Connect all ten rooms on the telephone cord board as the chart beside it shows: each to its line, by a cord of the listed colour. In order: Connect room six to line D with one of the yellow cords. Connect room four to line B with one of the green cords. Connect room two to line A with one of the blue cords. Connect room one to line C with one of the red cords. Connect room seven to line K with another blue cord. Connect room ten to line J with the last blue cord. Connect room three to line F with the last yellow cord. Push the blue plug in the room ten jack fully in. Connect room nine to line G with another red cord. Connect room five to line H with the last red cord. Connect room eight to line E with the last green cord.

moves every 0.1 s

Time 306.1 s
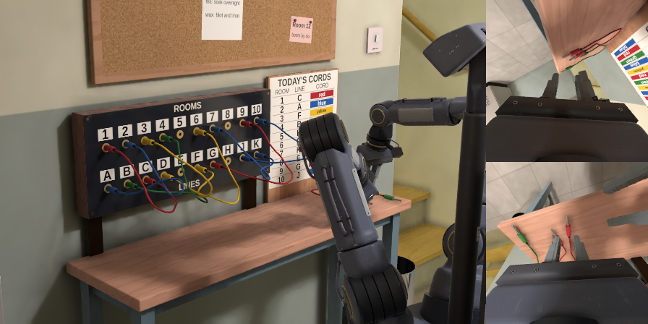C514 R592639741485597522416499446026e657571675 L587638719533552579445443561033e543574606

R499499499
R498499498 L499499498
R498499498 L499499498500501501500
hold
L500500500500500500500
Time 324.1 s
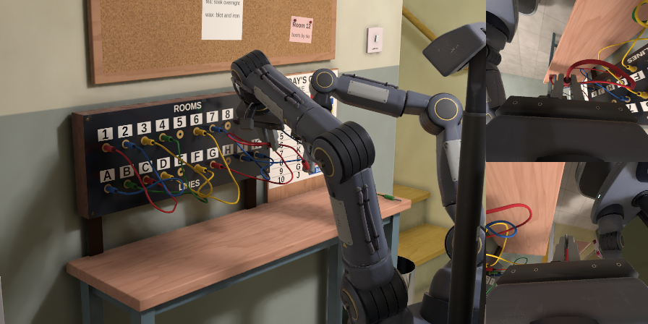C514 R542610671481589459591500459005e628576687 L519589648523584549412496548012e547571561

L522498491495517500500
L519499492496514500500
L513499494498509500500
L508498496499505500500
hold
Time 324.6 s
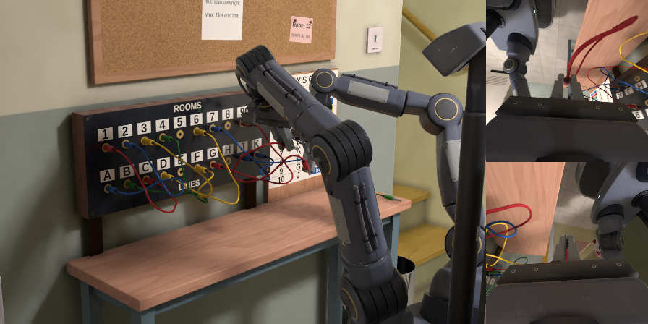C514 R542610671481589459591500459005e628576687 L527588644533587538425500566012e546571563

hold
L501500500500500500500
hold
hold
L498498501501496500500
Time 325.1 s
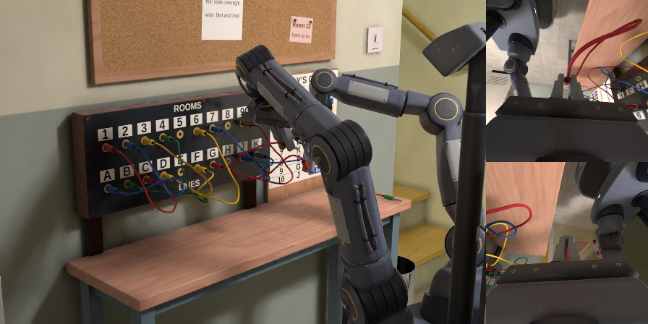C514 R542610671481589459591500459005e628576687 L527588644533587538425500566012e546571563

L495497502502492499500
L492497502504487499500
L490496503505483499500
L489495503505482498500
L489495503505482498500
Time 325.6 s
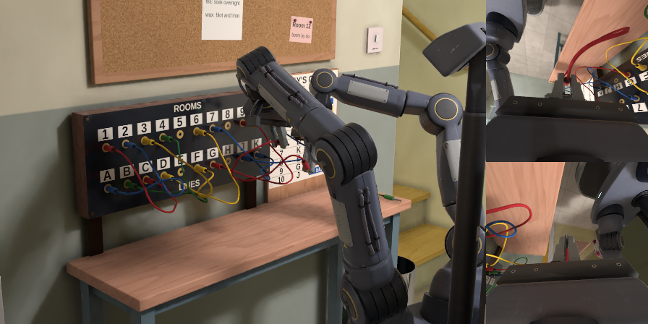C514 R542610671481589459591500459005e628576687 L522586646524583551411498545012e548571558

L488495503505482499500
L488495503505482499500
L486496504505482499500
L485496505505482499500
L484497505505482499500
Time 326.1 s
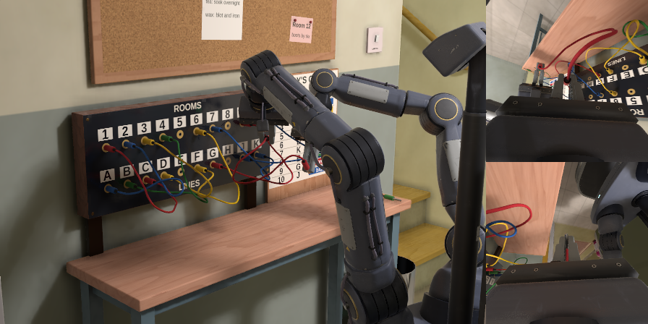C514 R542610671481589459591500459005e628576687 L514584649506577563401499512012e550573553

L483498505505482500500
L481498506506482501500
L480500507505482501500
L477501508505482501500
L475502510505482501500
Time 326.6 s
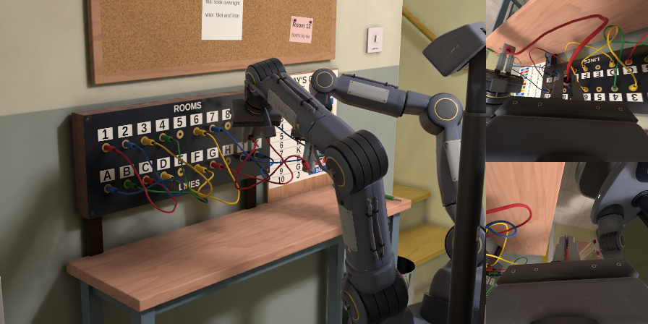C514 R542610671481589459591500459005e628576687 L502584653483570569403499477012e551573551

L474503511505482501500
L473505513504482502500
L473508515503483502500
L472510518503483501500
L471513521502484501500
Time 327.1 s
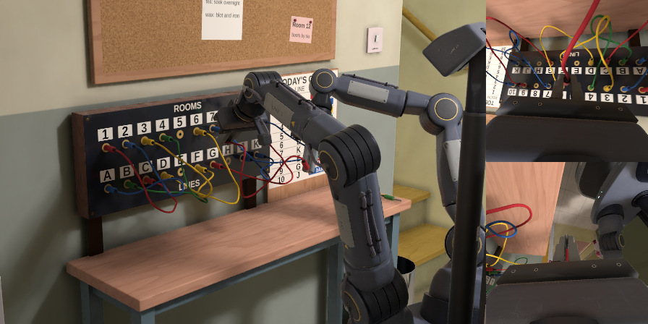C514 R542610671481589459591500459005e628576687 L487588661459565564416500446012e548571558

L472515523501485501500
L478513520501488501500
L484509514500492501500
L492504507500496500500
hold
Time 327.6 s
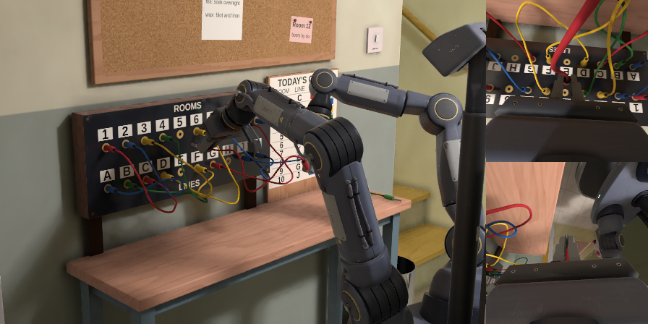C514 R542610671481589459591500459005e628576687 L476595670447564555427500431012e543570569

L501499499
hold
L500499500
L497496503
L493493507e499499513
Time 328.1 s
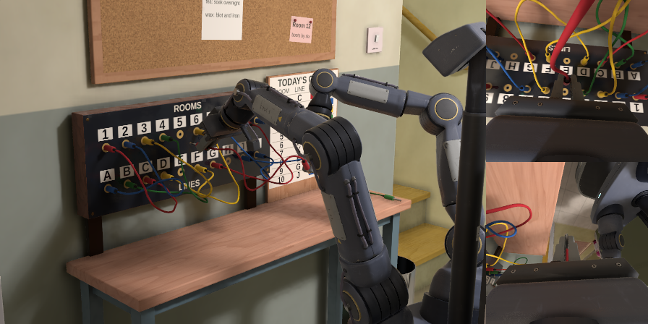C514 R542610671481589459591500459005e628576687 L475594671448565556427500431012e543570570

L489490512500499501500
L487487516
L486491514
L489495512
L491497510
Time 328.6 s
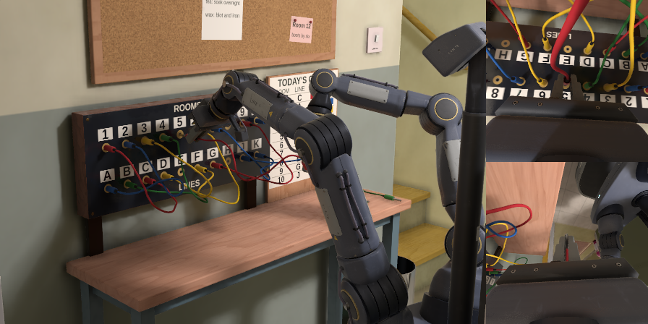C514 R542610671481589459591500459005e628576687 L468590679447564555428500431012e540571581

L492499509
L491499509501500501500
L491499509
L491499509
L490499510
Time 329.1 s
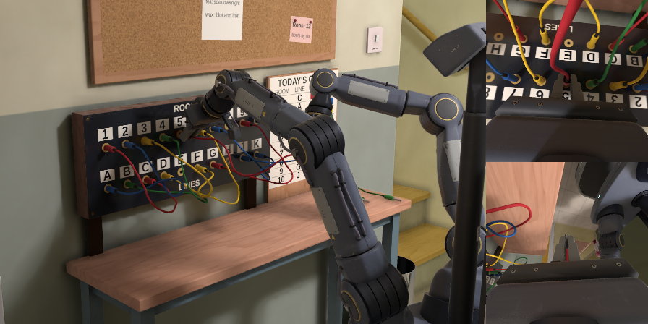C514 R542610671481589459591500459005e628576687 L463590683447564555428500431012e537572587

L490499510
L492499508
L491499508
hold
hold
hold
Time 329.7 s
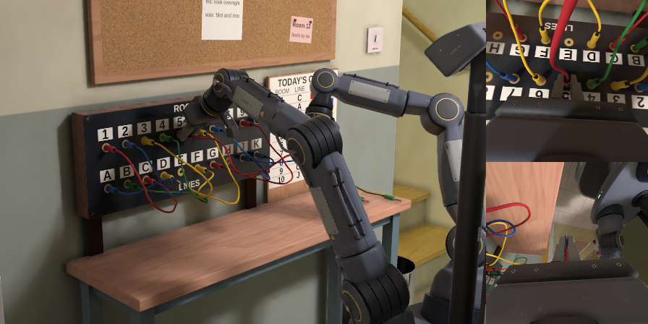C514 R542609671481589459591500459005e628576687 L463590684448565554428500431012e536573590

L496499503501500501500
L500499500500500500514
L501499499
hold
L501500500
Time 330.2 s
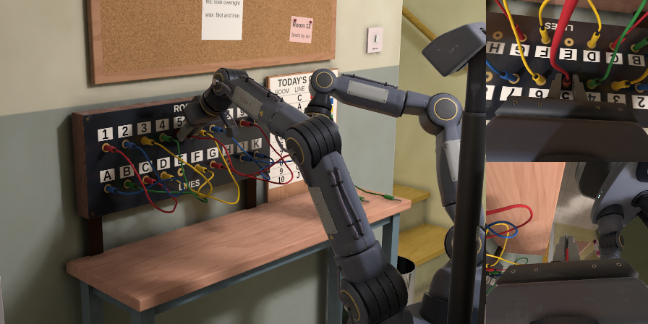C514 R541610672481589459591500459005e628576687 L463590684448566554428500431026e536573590

hold
R501499499
L502498498
L507497493
L514495486
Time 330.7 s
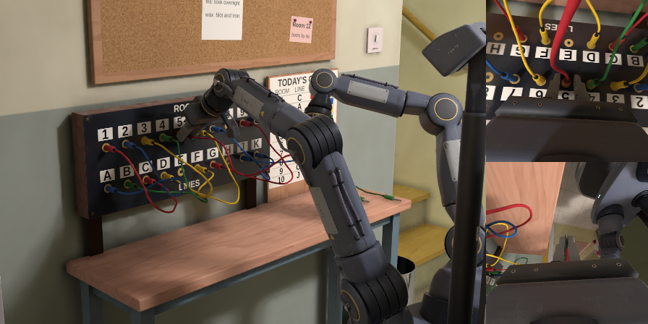C514 R542610672481589459591500459005e628576687 L464590683448566554428500431026e537572588

L523492478500503500500
L528491473500506500500
L531492472500511500500
L534495475499515500507
L534499479498517500500
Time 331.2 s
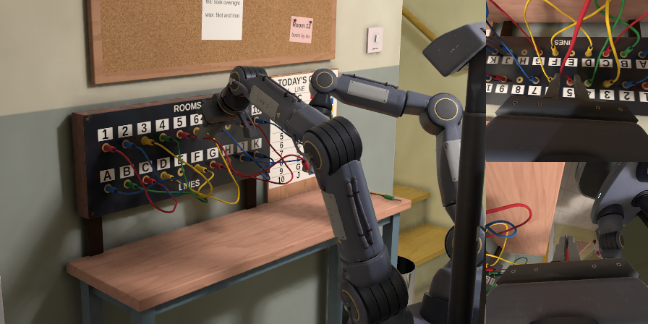C514 R542610671481589459591500459005e628576687 L479586669456565562418499443026e544570569

L535504482498518499500
L534508486497518499500
L534510488496518499500
L535510489496517499500
L535511488496517500500
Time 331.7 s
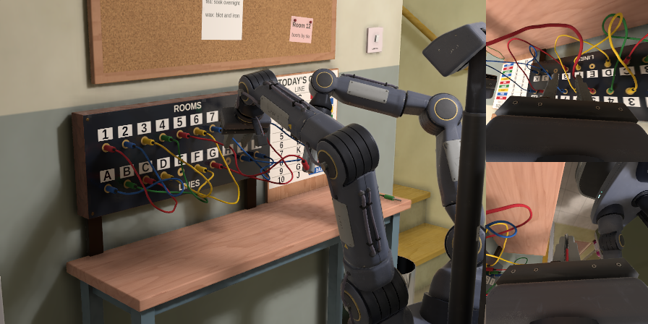C514 R542610671481589459591500459005e628576687 L497590661479569569404498473033e549572557

L536511488497518500500
L536511488496518499500
L534511489496517499500
L535512489496517499500
L535511489496517499500
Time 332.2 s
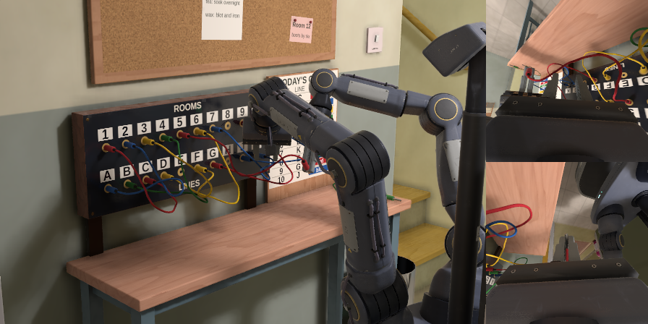C514 R542610671481589459591500459005e628576687 L516597655502574567400497506033e552573549

L534511491496518500500
L532510497496518500500
L530509504497516499500
L524507509497513499500
L517504509498510500500
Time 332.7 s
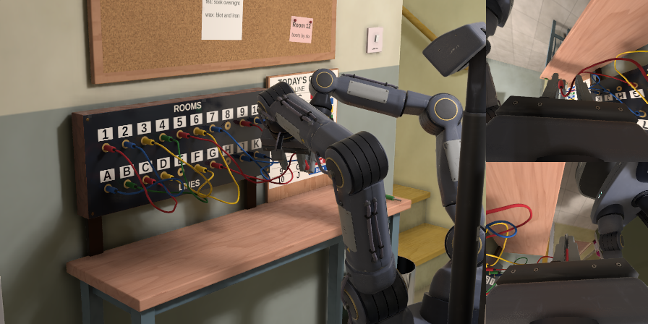C514 R542610671481589459591500459005e628576687 L532603655522578558407499536033e551573551

L510501506499506500500
hold
hold
hold
hold
L503496504493500503500
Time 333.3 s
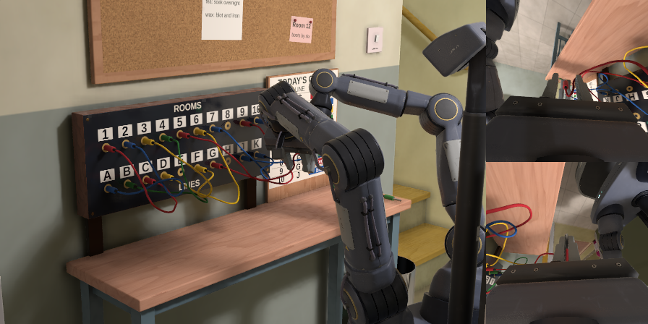C514 R542610671481589459591500459005e628576687 L535603656525580555409500541033e550573553

L505493509486500506500
L506492512484500507500
L506491511484500507500
L506490511485500507500
L506491510485500507500
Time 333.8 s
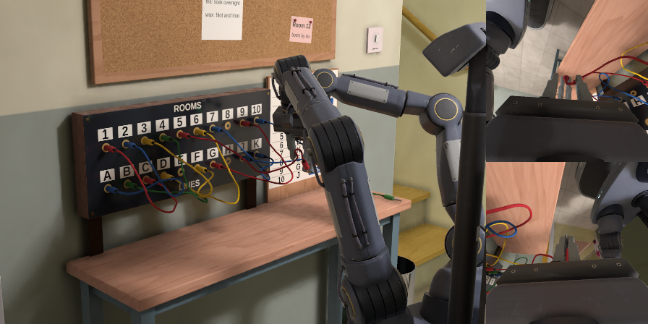C514 R542610672481589459591500459005e628576687 L537598663513595529409500541033e545570572

L505495506491500504500
hold
hold
hold
L500492499500500500491
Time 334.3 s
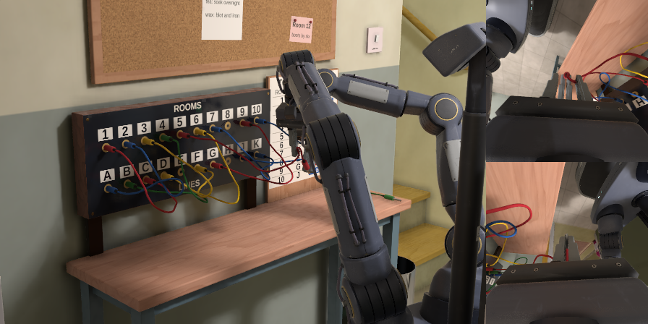C514 R542610671481589459591500459005e628576687 L538597664511597524409500541033e544569578

L500484498
L501483498
L501486500
L502493504
L504501507
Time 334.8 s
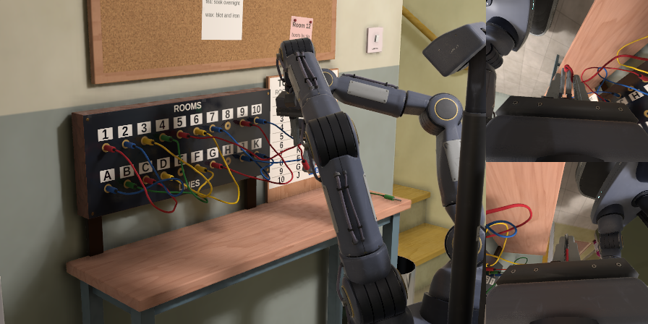C514 R542610671481589459591500459005e628576687 L538591665511597524409500541025e544569582

L504502505
hold
hold
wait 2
R512499507504503498500
R522500515508505496500
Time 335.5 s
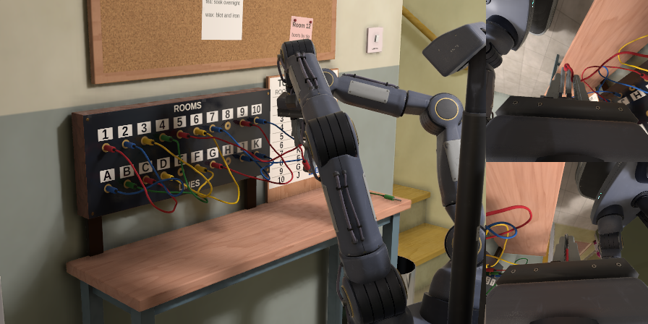C514 R543610673482590461590500457005e630575687 L539591666511597524409500541025e544569582

R527500518510506495500
R527500518510506495500
R527499518510506495500
R525499517509506495500
R515499509505503497500
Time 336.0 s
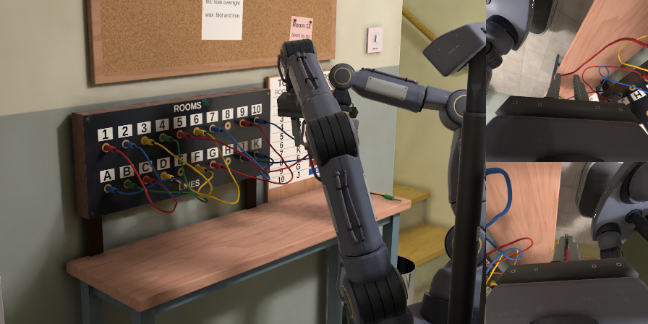C514 R558610683487597479585500447005e640572682 L539591665511597524409500541024e544569582

R505499502
hold
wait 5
R500500499
hold
hold
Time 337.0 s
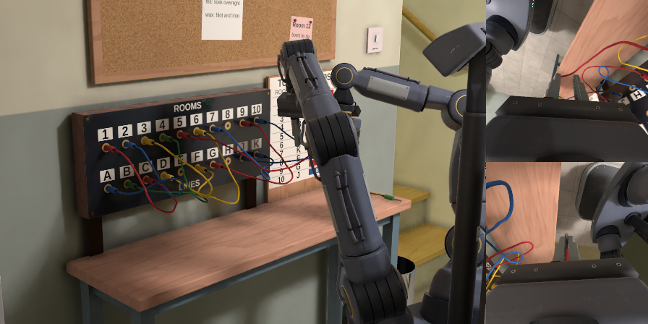C514 R558610683488597481585500447005e640572682 L539591665511597524409500541024e544569582

R501499499
L504500502502501499500
L510502506504503498500
L518503512507505497500
L527504517511506495500
